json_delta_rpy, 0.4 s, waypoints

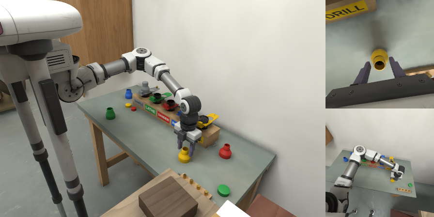R 514 -404 55, 0 0 -100, -12 -99 0, 53. Base. Camera -78 -742 640, 68 54 -49, 64 -77 3

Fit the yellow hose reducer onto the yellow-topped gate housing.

{"arm": {"position": {"x": 0.2, "y": -0.6, "z": -5.1}, "rotation": {"roll": -0.1, "pitch": -0.1, "yaw": 0.0}}, "base": {"forward": 0.0, "left": 0.1, "turn_left": 0.0}}
